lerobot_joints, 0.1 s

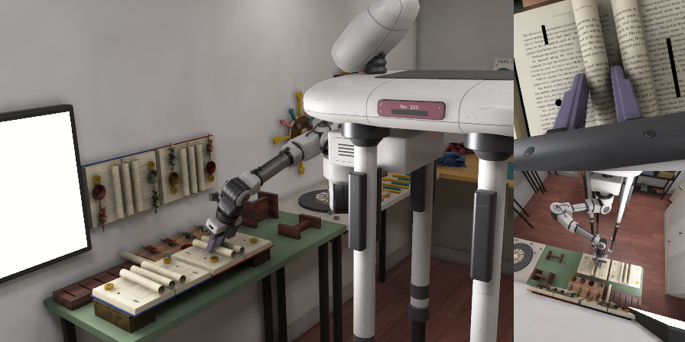R joints 54 104 -102 135 60 -69 -90, 685 66 88, 50 0 -87, 0 -100 0, 25. Torso joints 550. Base. Camera -456 1153 723, 64 -73 -25, -76 -65 -5
{"j1.pos": 53.9, "j2.pos": 104.0, "j3.pos": -102.3, "j4.pos": 134.9, "j5.pos": 59.8, "j6.pos": -68.6, "j7.pos": -89.7, "grip.pos": 23, "t1.pos": 549.7, "forward.pos": 0.0, "left.pos": 0.0, "turn_left.pos": 0.0}

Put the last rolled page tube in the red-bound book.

{"j1.pos": 54.6, "j2.pos": 106.2, "j3.pos": -98.1, "j4.pos": 133.4, "j5.pos": 65.2, "j6.pos": -68.6, "j7.pos": -92.8, "grip.pos": 23, "t1.pos": 549.8, "forward.pos": -0.2, "left.pos": 0.0, "turn_left.pos": 0.0}
